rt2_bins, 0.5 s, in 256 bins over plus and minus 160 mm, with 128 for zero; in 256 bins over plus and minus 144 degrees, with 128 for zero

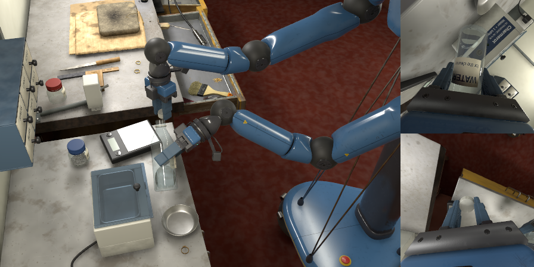R 734 -154 940, 1 5 -100, -55 84 4, 32. L 773 66 957, 88 32 -36, 11 60 79, 63. Camera 842 880 1854, -16 -70 -70, -98 22 0

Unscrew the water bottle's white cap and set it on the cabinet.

0 126 121 82 126 128 122 187 128 128 128 128 128 128 98
